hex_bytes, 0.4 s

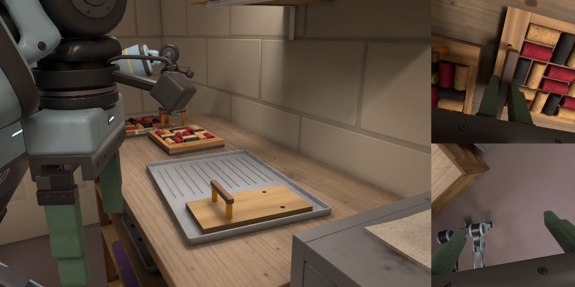R -115 176 299, 0 100 0, 3 0 -100, 110. L -162 279 1288, 0 100 0, 45 0 -89, 13. Base. Camera 369, -1 30 95, 100 2 0

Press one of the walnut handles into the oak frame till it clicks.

80080080080080080000080380187D800800800FF6800800800
